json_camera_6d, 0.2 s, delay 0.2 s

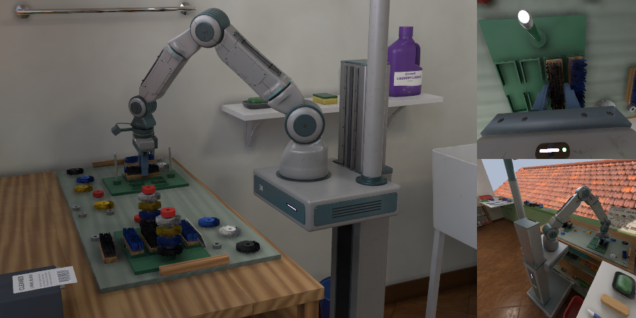R -315 36 1920, -5 93 37, -38 -36 85, 29. Base. Camera 1465, -2 -97 -26
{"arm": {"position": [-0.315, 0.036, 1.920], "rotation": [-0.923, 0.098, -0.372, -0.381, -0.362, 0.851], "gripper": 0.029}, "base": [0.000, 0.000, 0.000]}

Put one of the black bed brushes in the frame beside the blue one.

{"arm": {"position": [-0.313, 0.040, 1.919], "rotation": [-0.925, 0.119, -0.361, -0.380, -0.315, 0.870], "gripper": 0.000}, "base": [0.000, 0.000, 0.000]}
